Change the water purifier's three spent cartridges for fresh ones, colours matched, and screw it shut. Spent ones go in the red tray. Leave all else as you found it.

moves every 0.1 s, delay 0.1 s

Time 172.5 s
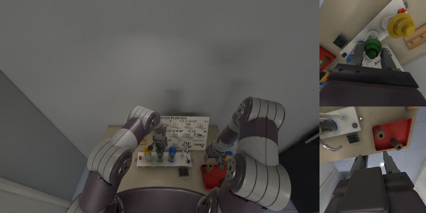C545 R577689328500600500600500500059e569566307 L501707354500600500428500569049e485590322

L499499498500440501500
L499499498500440500500
L499499499501440500500
L499499499501440500500
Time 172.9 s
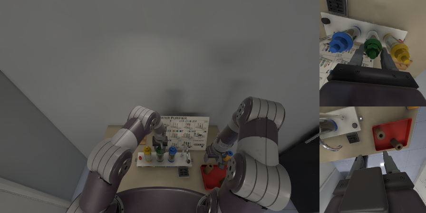C545 R577689328500600500600500500059e569566307 L501707354500600500401500488049e485590322

L499499499500440500500
L499499499500441500500
L499499499500440501500
L499500499500440501500
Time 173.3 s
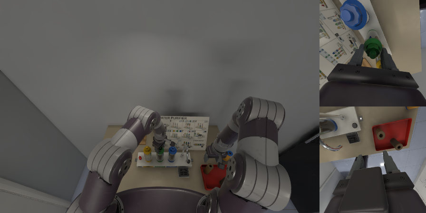C545 R577689328500600500600500500059e569566307 L501707354500600500447500415049e485590322

L499500499500453500500
L499499499500476500500
hold
hold
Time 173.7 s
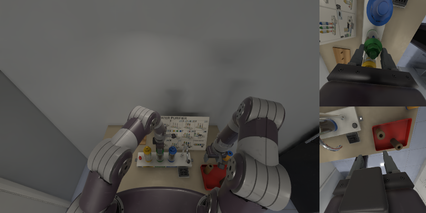C545 R577689328500600500600500500059e569566307 L501707354500600500499499400049e485590322

hold
hold
L499499499501500500460
L499499499501500500460
L499499499500501499463
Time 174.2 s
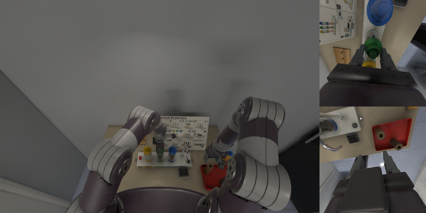C545 R577689328500600500600500500059e569566307 L501707354500600500499500400037e486590322

hold
L499499499500504500500
L499500499500524500500
L499500499500547499500
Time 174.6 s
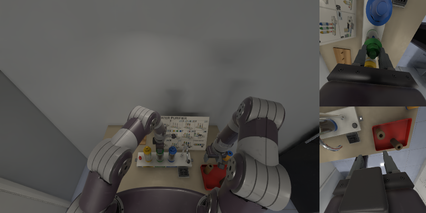C545 R577689328500600500600500500059e569566307 L501707354500600500496500400036e485590322

L499500499500558499500
L499500499500560499500
L499500499500560499500
L499500499499560499500
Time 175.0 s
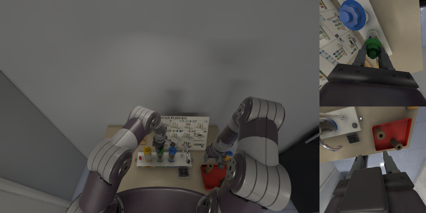C545 R577689328500600500600500500059e569566307 L501707354499600500427500431036e486590322

L499500499499560499500
L498500499499561499500
L498500499499560499500
L498500499499559499500
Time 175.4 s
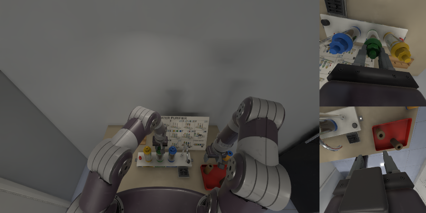C545 R577689328500600500600500500059e569566308 L501707354499600501401499514036e486590322

L498500499499559499500
L498500499499560499500
L498500499498560499500
L498500499498560499500
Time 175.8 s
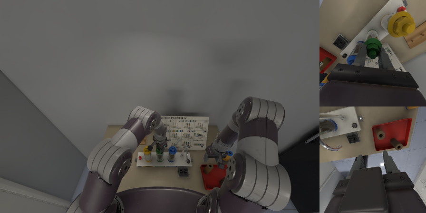C545 R577689328500600500600500500059e569566308 L501707354500600501448499586036e485590322

L498500499498561500500
L498500499498560500500
L498500499498560500500
L498500499499559500500
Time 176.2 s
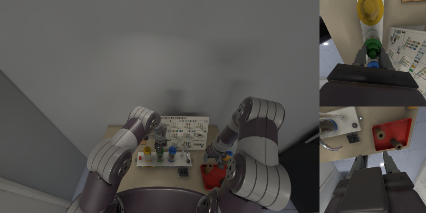C545 R577689328500600500600500500059e569566308 L501707354500600501534499594036e485590322

L498500499499559500500
L498500500499560500500
L498500500499560500500
L498500500499557500500
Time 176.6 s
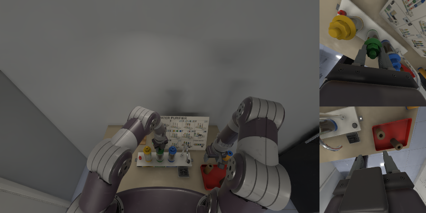C545 R577689328500600500600500500059e569566308 L501707354501600501594499534036e485590322

L498500500500538500500
hold
L498500498500505500500
hold
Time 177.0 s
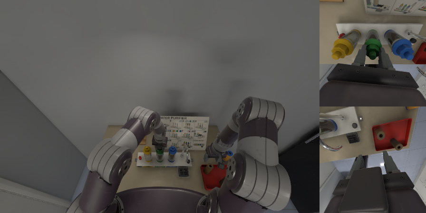C545 R577689328500600500600500500059e569566308 L501707354500600500598500482037e485590322

hold
L498500498500503500516
hold
hold
hold
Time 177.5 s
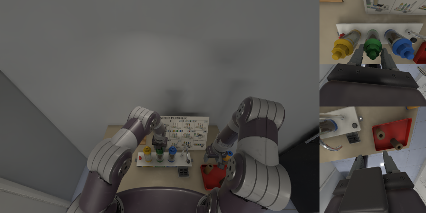C545 R577689328500600500600500500059e569566307 L501708354500600500598500480052e485590322

L499497499
L500489499
L500480499
L499471499
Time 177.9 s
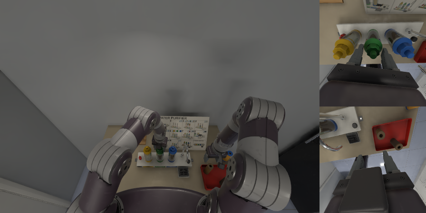C545 R577689328500600500600500500059e569566307 L501706354500600500598500479052e485589321

L500468499
L507472499500502500500
L516479499500504500500
L524490499500505500500
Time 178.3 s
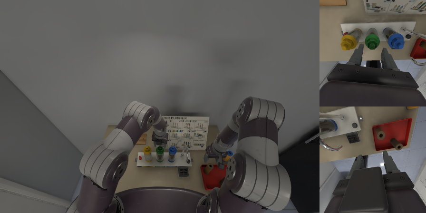C545 R577689328500600500600500500059e569566308 L504693354500600500597500477052e485579317

L529501499499507500500
L533507499499508500500
L534509498500508500500
L527506498501506499500
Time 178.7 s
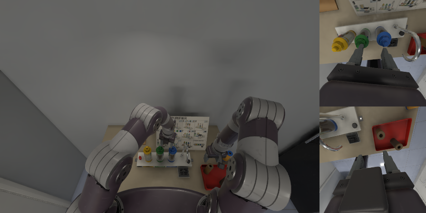C545 R577689328500600500600500500059e569566308 L514693354499600499595500469052e491583316

L518504498500504499500
L509501499
hold
hold
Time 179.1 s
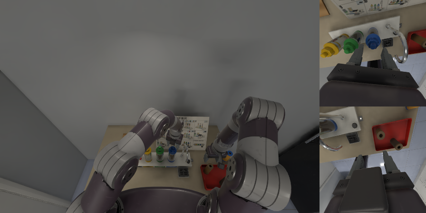C545 R577689328500600500600500500059e569566307 L523696354499600499593500463052e496587316

hold
L499507500
L499515500
L498521499
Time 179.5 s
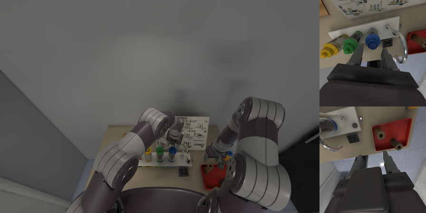C545 R577689328500600500600500500059e569566308 L524697354500600500593500463052e496588316

L498522499
L499519499501501500500
L499513499
L499506499
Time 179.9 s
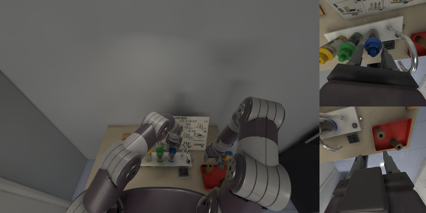C545 R577689328500600500600500500059e569566307 L523706354499600500593500462052e497595318

hold
L499499499
hold
L499499499500500499460
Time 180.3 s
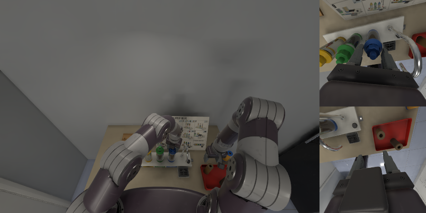C545 R577689328500600500600500500059e569566307 L523708354500600500593500462052e498596318

L499499499500500499460
L498499499500500500463
hold
L498499499500496500500
L498499499500475500500
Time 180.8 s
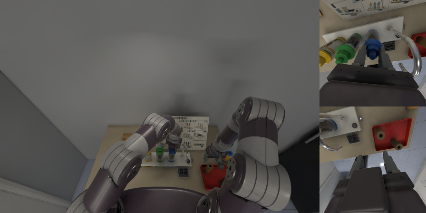C545 R577689328500600500600500500059e569566308 L523708354500600500593500462037e497596318

L498499499500452501500
L498499499500441501500
L498499499500439501500
L499499499500440501500
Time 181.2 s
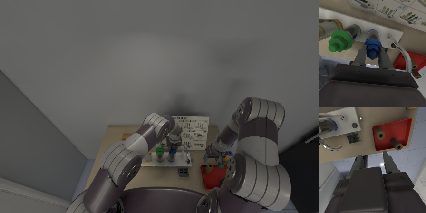C545 R577689328500600500600500500059e569566308 L523708354501600500598499518037e497596318

L499499499500440501500
L499499499499439501500
L499499499499441501500
L499499499499440501500
